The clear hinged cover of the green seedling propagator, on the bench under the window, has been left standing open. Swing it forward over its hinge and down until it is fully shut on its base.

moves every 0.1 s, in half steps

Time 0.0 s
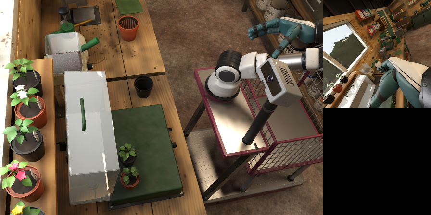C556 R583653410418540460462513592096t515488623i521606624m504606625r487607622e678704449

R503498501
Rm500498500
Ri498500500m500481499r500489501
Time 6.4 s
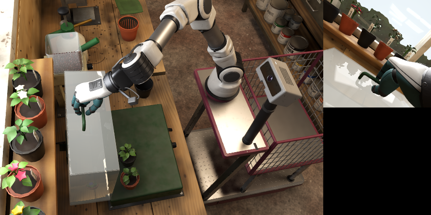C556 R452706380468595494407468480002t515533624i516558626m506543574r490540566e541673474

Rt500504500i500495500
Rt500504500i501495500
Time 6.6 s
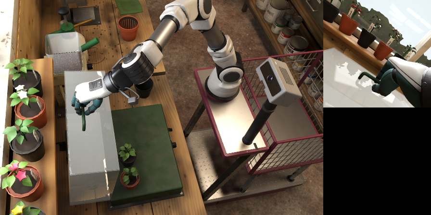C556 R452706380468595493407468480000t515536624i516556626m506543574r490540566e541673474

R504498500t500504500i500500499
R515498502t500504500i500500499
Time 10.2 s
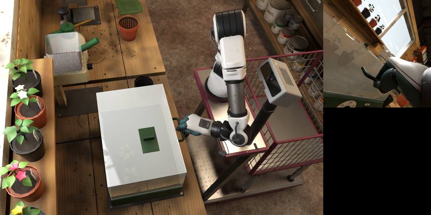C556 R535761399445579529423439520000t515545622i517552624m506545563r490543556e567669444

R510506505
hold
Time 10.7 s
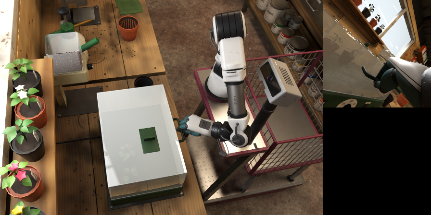C556 R535762399445579529423439520000t514545622i517553625m506545563r490543556e567669443

Rt500499500i500501500
R508500502t500497500i500502499
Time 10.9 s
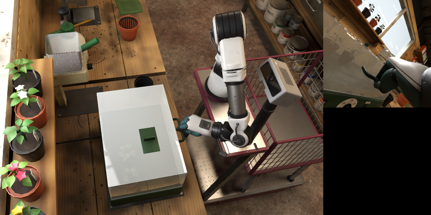C556 R536763399445579529423439520000t514544622i517556626m506545563r490543556e567669443

R507496503t500495500i500502499
R506490501t501486501i499511499m500499505r500498504
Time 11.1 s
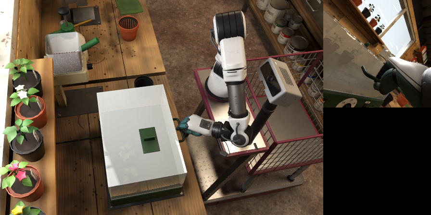C556 R536762399445579529423439520000t514541622i517558625m506545563r490543556e567669443

R509478496501500497500t501485502i498513500m500499504r500499505
R515466490498500494500i498512500m500499507r500499505
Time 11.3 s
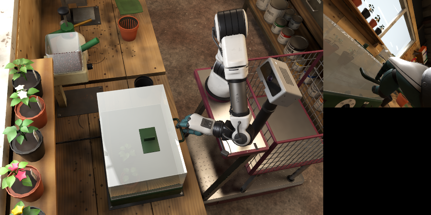C556 R537760398446579529422440520010t515530624i516568625m506544567r490542560e568668445

R515456490495500489500t501494501i499504500r500499505
R513450491494500483500i499499500m500500506r500499505
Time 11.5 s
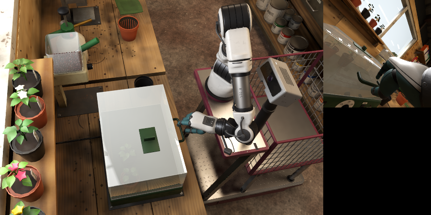C556 R539755397450583527420445522015t515527624i515571625m506544570r490541563e571666449

R513446491491498479500t500498500i500497500m500499503r500499504
R512446490490498478500m500500502
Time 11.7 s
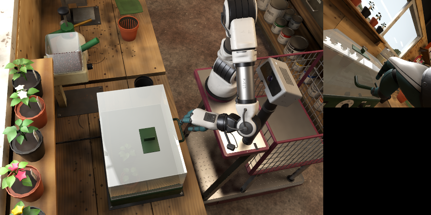C556 R540749396457587524415452523014t515526624i515569625m506543573r490541566e576663455

R508466495495498484500m500500502
hold
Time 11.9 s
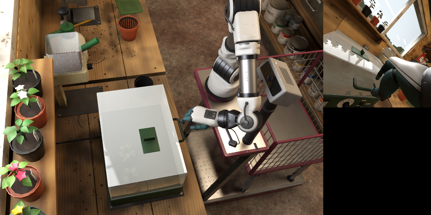C556 R541747395462590522413457523015t515526624i515568625m507543573r490540566e579661460

R502498499
hold
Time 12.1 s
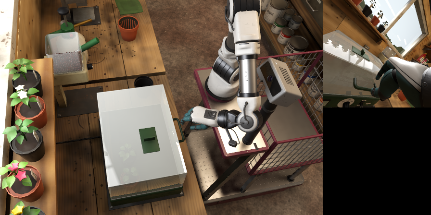C556 R541747395462590522413457523015t515526624i515568625m507543574r490540566e579661460

hold
hold
R503484493498500497500t500487500i500513500
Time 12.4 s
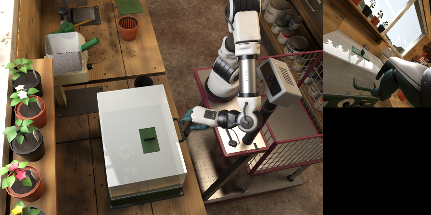C556 R541747395462590522413457523015t515526624i515568625m507543574r490540566e579661460

R504470483496500491500t500475500i500525500
R505460475494500487500t500467499i500533499
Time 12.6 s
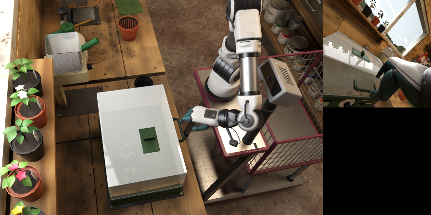C556 R541744393464591521411460523033t515514625i515581626m507543574r490540566e580660461

R503454472493500485500t500475499i500524498
R503452472492498484500t500485498i500512498
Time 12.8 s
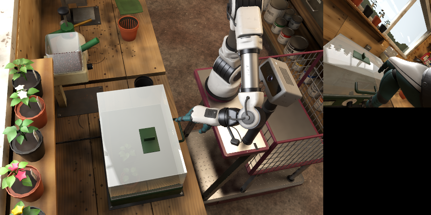C556 R541739390470593519409466524064t515494624i515602625m506543574r490540566e581660463

R504456473493498485500
R505464478495500489500
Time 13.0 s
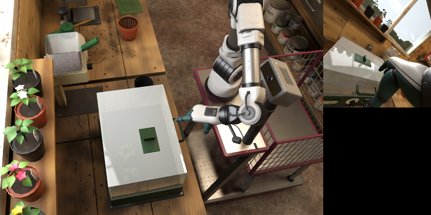C556 R542735387475596516407472525070t515489623i515605624m506543574r490540566e582659464

R503476486497500492500t500499500
R503488493
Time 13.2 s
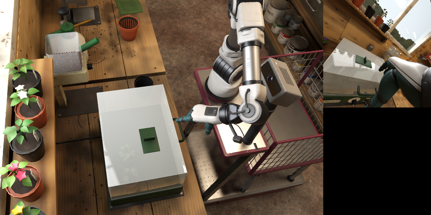C556 R542732385478596515406475525071t515488623i515605624m506543574r490540566e582659464

hold
R502498499500500500500
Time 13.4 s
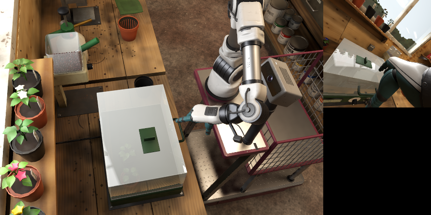C556 R542732385479597515406476525072t515487623i515605624m506543574r490540566e582659464

hold
hold
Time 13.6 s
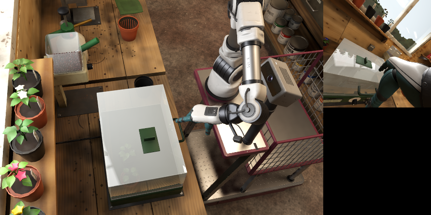C556 R542732385479597515406476525071t515488623i515605624m506543574r490540566e582659464

hold
hold
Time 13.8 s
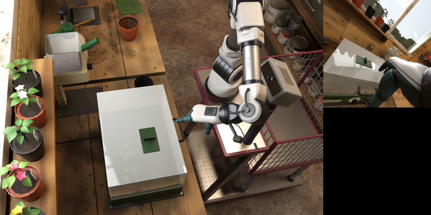C556 R542732385479597515406476525071t515488623i515605624m506543574r490540566e582659464

hold
hold
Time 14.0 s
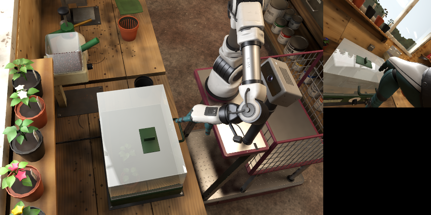C556 R542732385479597515406476525071t515488623i515605624m506543574r490540566e582659464

hold
hold
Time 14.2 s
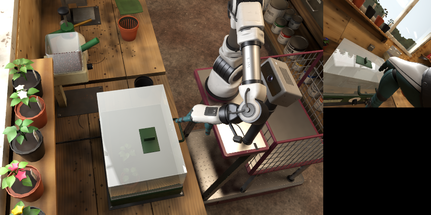C556 R542732385479597515406476525071t515488623i515605624m506543574r490540566e582659464

done
